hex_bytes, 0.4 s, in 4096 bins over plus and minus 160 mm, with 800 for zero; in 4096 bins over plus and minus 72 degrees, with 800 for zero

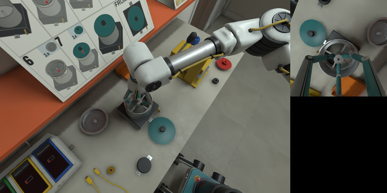R -3 601 276, 0 100 0, -80 0 61, 27, tips 0 -20 199, 16 10 199, -18 10 199. Camera 725, 4 89 45, 100 -5 0

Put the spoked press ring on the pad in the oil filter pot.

8007FF94A800800800EDF800800800800800800800800800
